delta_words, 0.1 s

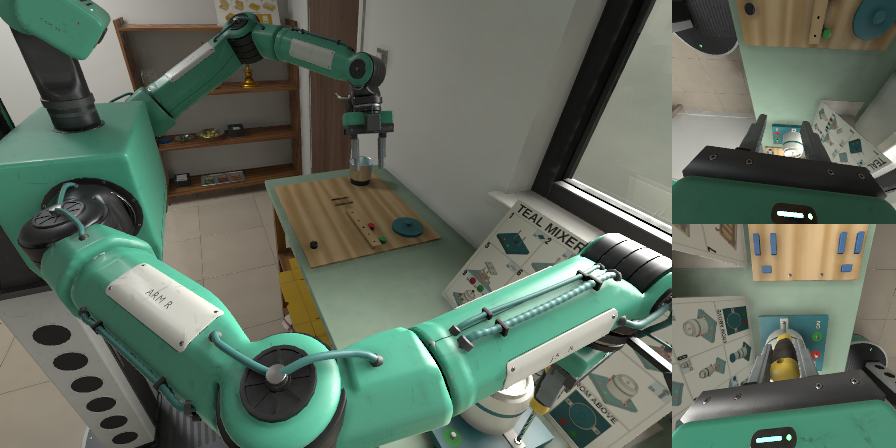R 321 448 255, 2 100 -4, -87 0 -50, 32. L 89 337 740, 8 93 -36, 98 -1 21, 50. Base. Camera 647, 1 57 82, 100 -3 0

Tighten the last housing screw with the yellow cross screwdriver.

R right 1 up 1 away 1 ccw 25 close 32 L up 1 B500500500
